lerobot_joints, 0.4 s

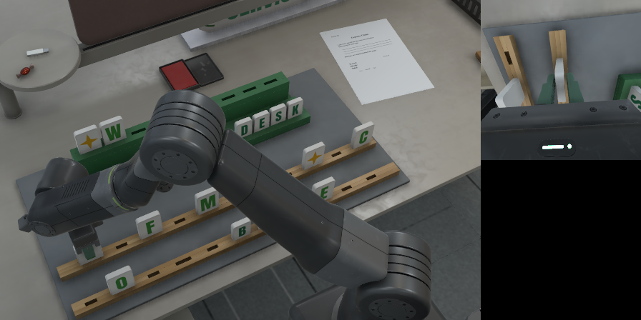R joints -52 57 70 0 53 -39, 473 427 73, 0 0 -100, 100 2 0, 19. Torso joints 438. Base. Camera -278 451 1223, 56 -28 -78, -45 -89 0
{"j1.pos": -52.3, "j2.pos": 56.9, "j3.pos": 70.4, "j4.pos": -0.3, "j5.pos": 52.7, "j6.pos": -38.5, "grip.pos": 17, "t1.pos": 438.3, "forward.pos": 0.0, "left.pos": 0.0, "turn_left.pos": 0.0}

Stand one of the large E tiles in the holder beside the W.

{"j1.pos": -52.3, "j2.pos": 56.1, "j3.pos": 70.3, "j4.pos": -0.3, "j5.pos": 53.6, "j6.pos": -38.6, "grip.pos": 0, "t1.pos": 438.4, "forward.pos": 0.0, "left.pos": 0.1, "turn_left.pos": 0.0}
